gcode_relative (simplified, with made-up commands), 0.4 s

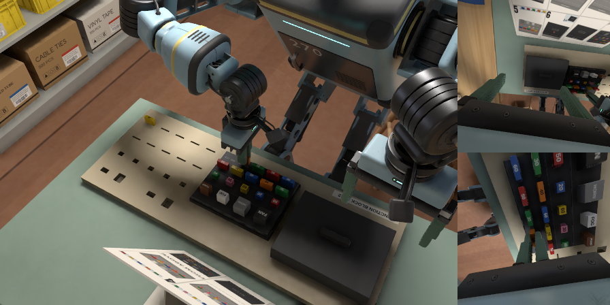R 445 -6 68, 0 0 -100, 99 11 0, 8. L 555 332 286, 0 0 -100, 0 -100 0, 110. Camera 941 368 819, -49 -42 -76, -61 79 -3

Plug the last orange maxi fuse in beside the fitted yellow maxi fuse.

T1 G91 G1 X0.3 Y-0.6 Z-13.7 A0.0 B0.0 C0.0 S0.0
